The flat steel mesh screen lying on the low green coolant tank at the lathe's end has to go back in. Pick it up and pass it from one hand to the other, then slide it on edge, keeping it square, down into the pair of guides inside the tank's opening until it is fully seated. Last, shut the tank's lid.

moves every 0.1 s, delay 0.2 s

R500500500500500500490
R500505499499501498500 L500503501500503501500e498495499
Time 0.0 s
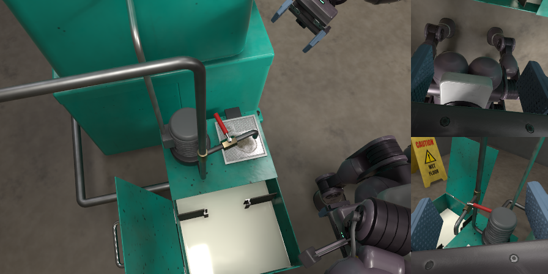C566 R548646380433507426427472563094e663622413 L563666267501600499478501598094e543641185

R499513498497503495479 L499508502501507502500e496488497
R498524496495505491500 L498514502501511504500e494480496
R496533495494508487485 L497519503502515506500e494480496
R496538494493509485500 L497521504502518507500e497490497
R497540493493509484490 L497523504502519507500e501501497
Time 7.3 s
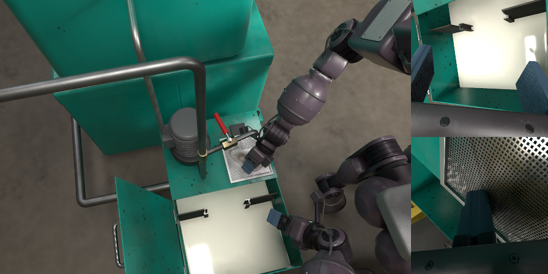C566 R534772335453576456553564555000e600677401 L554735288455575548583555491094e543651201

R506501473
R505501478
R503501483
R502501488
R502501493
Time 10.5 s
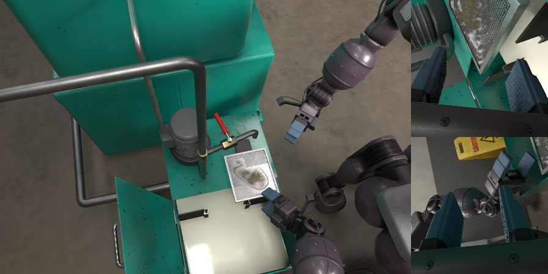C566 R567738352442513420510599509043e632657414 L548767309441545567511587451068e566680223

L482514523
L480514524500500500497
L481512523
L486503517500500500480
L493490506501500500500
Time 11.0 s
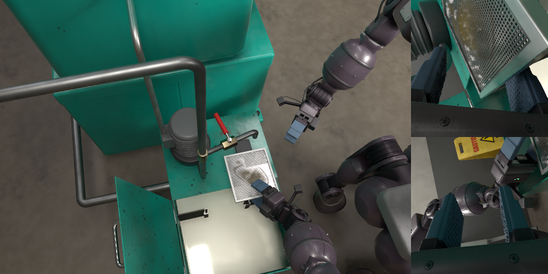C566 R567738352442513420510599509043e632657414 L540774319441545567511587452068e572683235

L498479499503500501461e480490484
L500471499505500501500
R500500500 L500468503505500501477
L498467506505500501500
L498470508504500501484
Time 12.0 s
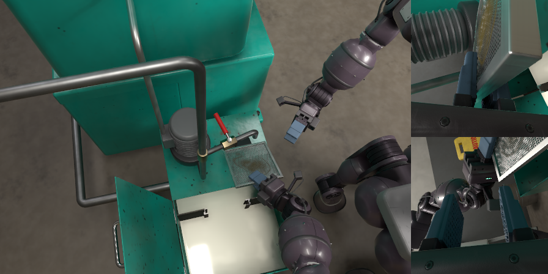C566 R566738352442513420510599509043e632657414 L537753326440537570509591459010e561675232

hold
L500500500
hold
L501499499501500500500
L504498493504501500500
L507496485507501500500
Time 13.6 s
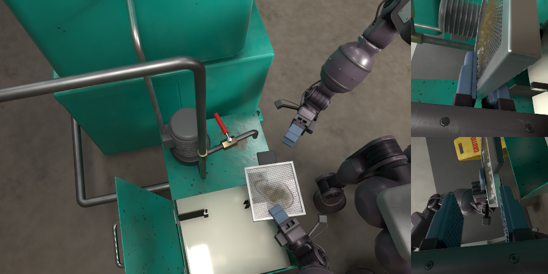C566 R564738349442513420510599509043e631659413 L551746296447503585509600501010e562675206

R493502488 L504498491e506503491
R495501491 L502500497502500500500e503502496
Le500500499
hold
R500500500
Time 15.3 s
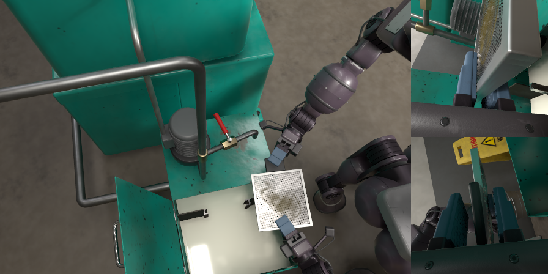C566 R550741331442513420509599509031e623671405 L554745290448496586509599510010e565676200

hold
hold
hold
hold
hold
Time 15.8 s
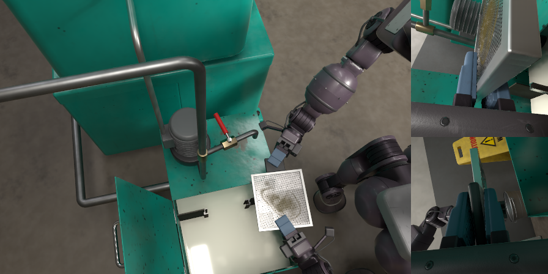C566 R550741331442513420509599509010e623671405 L554745290448496586509599510010e565676200

hold
hold
L500499500500500500528
hold
hold
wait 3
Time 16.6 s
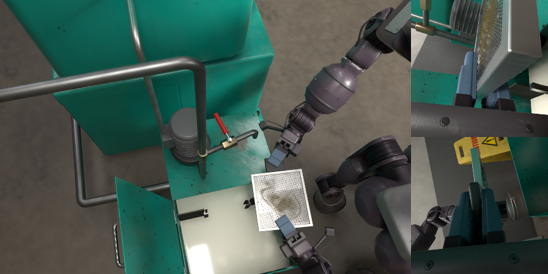C566 R550741331442512420510599508010e623671405 L554745290448496586509599510012e565676200

hold
R500500500
hold
hold
R500499500 L502501495
L507501488
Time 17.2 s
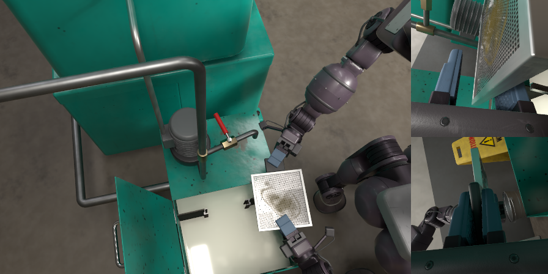C566 R550741331442513420509599510010e623671405 L554744290448496586509599510038e565676200

L513500478
L518498470e511498472
R500497500501500500500 L519497464e514496465
R499492500505500501500 L519494463
R497485500510501503500 L515493469
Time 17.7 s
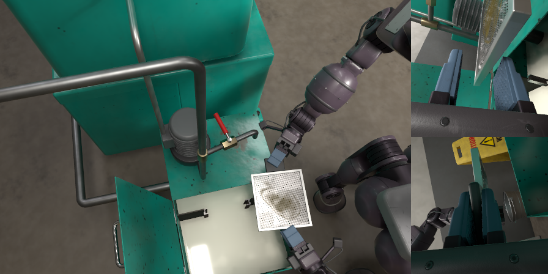C566 R550741331442513420509599510010e623671405 L559744280448496586510599510038e567676194

R496479499514502505500 L512494477
R496475498516502506500 L507497486
R497474497518501505500 L503499494
R496474496518501505500
R496474494518501505500
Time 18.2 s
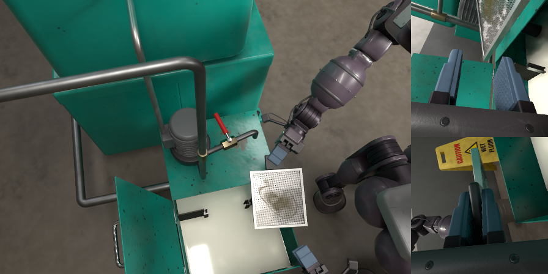C566 R549732330439527426503595532010e628666408 L565742268448496586510599510038e571673181

R495476492518500505500
R494478489518499504500 L500500500
R492481487518499504500
R491484484518499504500
R488487483518498503500e480512496
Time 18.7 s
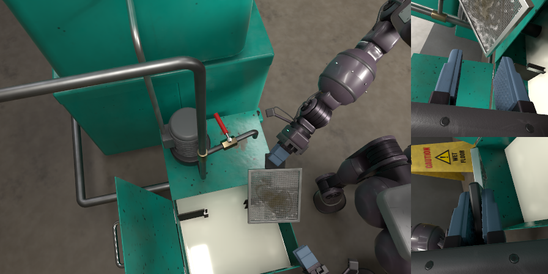C566 R546721327436546438497578562010e631662411 L565742268448496586510599510038e571673181

R485491482518498503500e473516495
R483495482518498502500e465518493
R480498482519497502500e460520490
R477501483519496502500e457520487
R476504484518496502500
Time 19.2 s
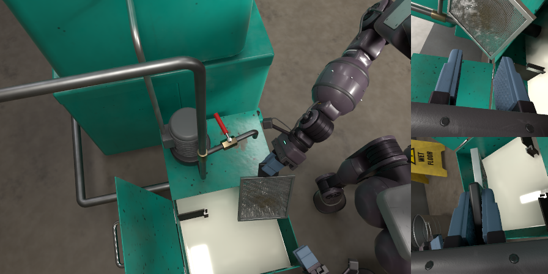C566 R539716318435561455491553584010e620668409 L565742268448496586510599510038e571673181

R476505487518497502500 L500500500
R476505488519496501500
R477505490519496501500
R477504491518495500500
R480508493516496500500
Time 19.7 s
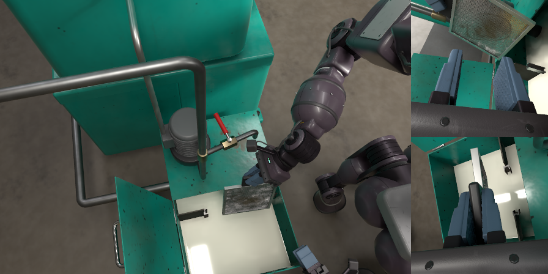C566 R527718311435571473483521596010e599677402 L565742268448496586510599510038e571673181

R482514495512497500500
R486523498507498500500
R488527500503499500500
R490528501
R492525501e502507491
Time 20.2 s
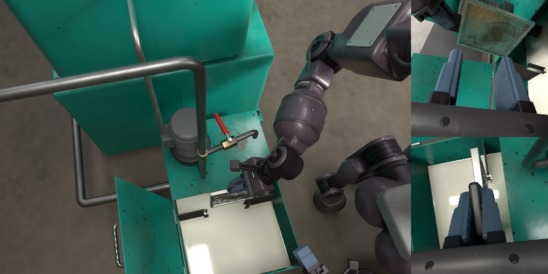C566 R518726309436576486478500598010e584681394 L565742268448496586510599510038e571673181

R494517500e502505493
R498508500
hold
hold
hold
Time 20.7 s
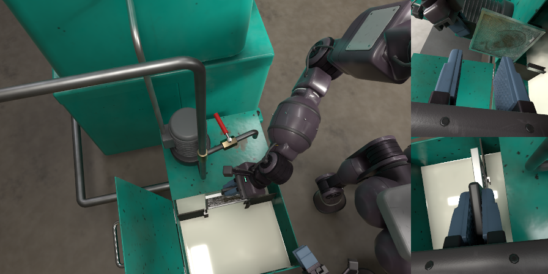C566 R515735309436576486478500598010e584684391 L565742268448496586509599510038e571673181

R501507501
R501515501
R502522501501500501500
R501523500
R501522500500500500500
R500517500
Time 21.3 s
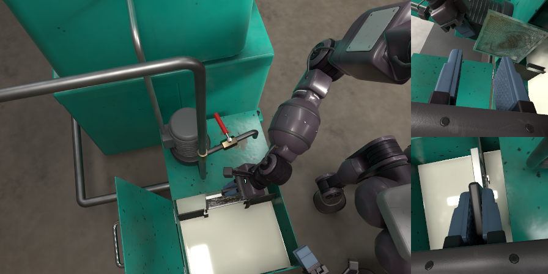C566 R515740309436575486478500598010e585684390 L565742268448496586510599510038e571673181

R500509500
R501503500
hold
hold
R500501500
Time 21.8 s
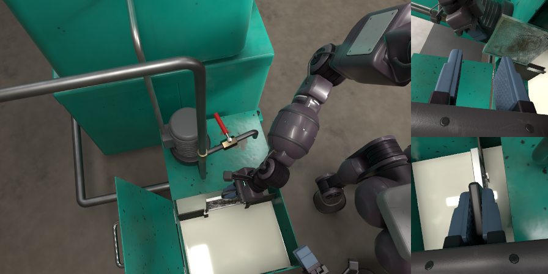C566 R515747309436575486478499598010e586686387 L565742268448496586510599510038e571673181

R500503500
R500504500
R500505500
R500505500
R500506500
R500505500
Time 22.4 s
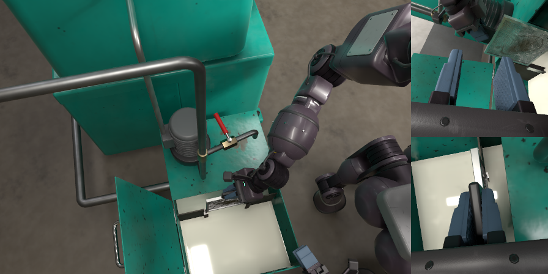C566 R515749309436575486478500598010e586687387 L565742268448496586510599510038e571673181

R500505500
R501504500
hold
hold
hold
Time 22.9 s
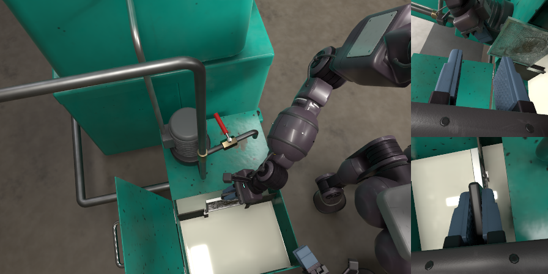C566 R515752309436575486478500598010e587687386 L565742268448496586510599510038e571673181

R500509500
R500520499
R500529499
R500531498
R501532499
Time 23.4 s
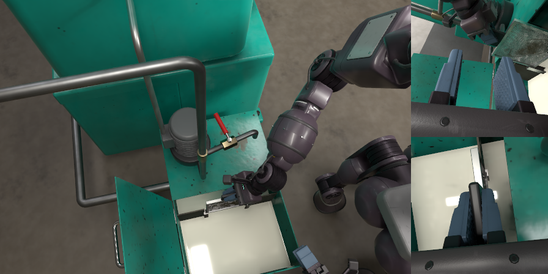C566 R515757309436575486478500598010e587688384 L565742268448496586510599510038e571673181

R501532499
R501531499501500500500
R500530499
R501527499
R501521500
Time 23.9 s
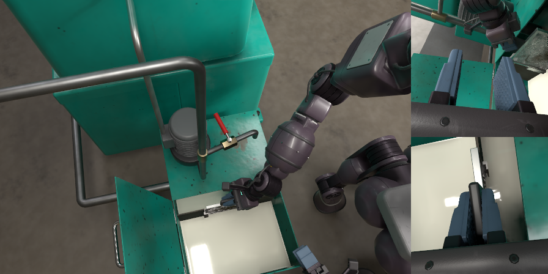C566 R515774308435575486478499598010e588693376 L565742268448496586510599510038e571673181

R501512500
hold
hold
R500499500500500500500
hold
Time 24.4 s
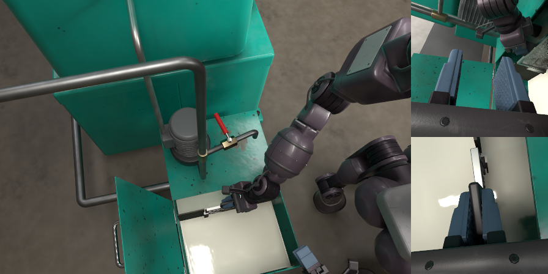C566 R515781308436575487478498598010e588695370 L565742268448496586510599510038e571673181

R500500500
R500503500
R500505500e504502494
R500505500e504503494
R501505500e502502495
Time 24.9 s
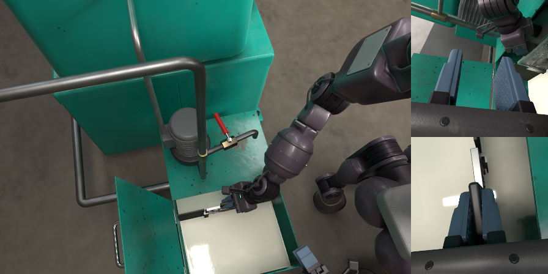C566 R515782308435575487478498598010e588695369 L565742268448496586510599510038e571673181

R501506500
R500505500
R500504500
R500504500
R500504500
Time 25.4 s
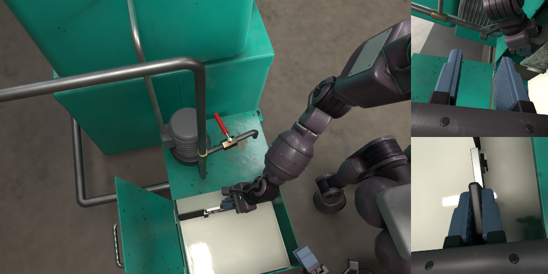C566 R515785308435575487478498598010e589696367 L565742268448496586510599510038e571673181

R500504500
R500503500
R501503500
R500503500
R500503500
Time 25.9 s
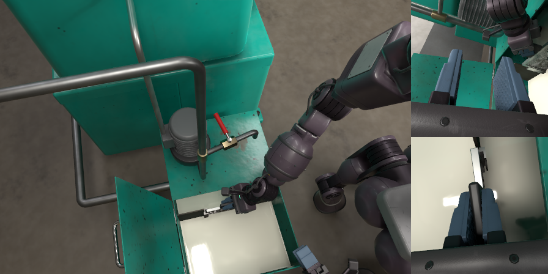C566 R515787308436575487478498598010e588696365 L565742268448496586510599510038e571673181

R500500500
hold
hold
hold
hold
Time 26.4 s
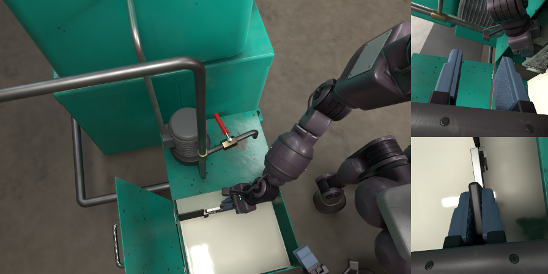C566 R515787308435575487478498598010e589696365 L565742268448496586510599510038e571673181

hold
hold
L498500500
L495499500500498500500
L490498500499496501500
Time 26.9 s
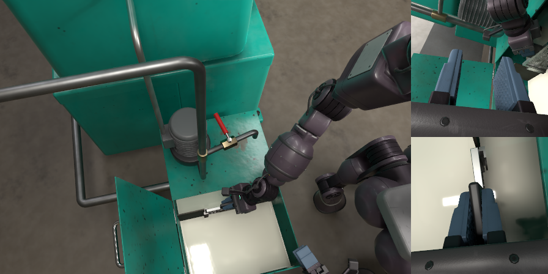C566 R515787308435575487478498598010e589696365 L565742268448496586510599510038e571673181

L485497500498494501500
L478496500498493501500e495497501
L472495499498491500500e494496502
L467494499498489500500e494495501
L464493497497486500500e495496500
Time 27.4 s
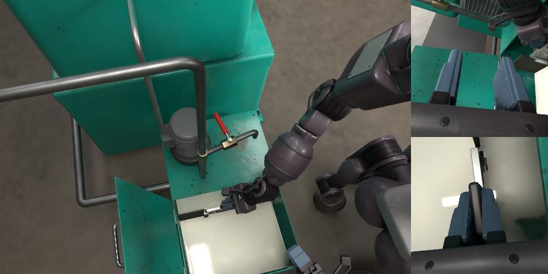C566 R515787308435575487478498598010e589696365 L558740268441497581507599509038e570672181

L460492496496485500500e494495500
L457490494496484500500e493494500
L454489493496483499500e493493500
L454488492495482498500e493493500
L452486490495481497500e492492500
